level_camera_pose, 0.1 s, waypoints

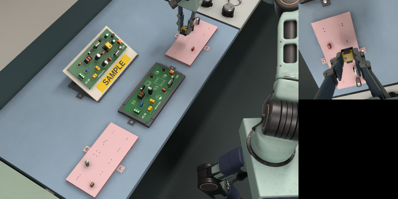R 142 1060 1122, -1 100 1, -85 -1 53, 25. Base. Camera 1158, 0 81 59, 100 0 0
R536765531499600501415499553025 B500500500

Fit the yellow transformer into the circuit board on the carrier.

R530762519500600501415499552017
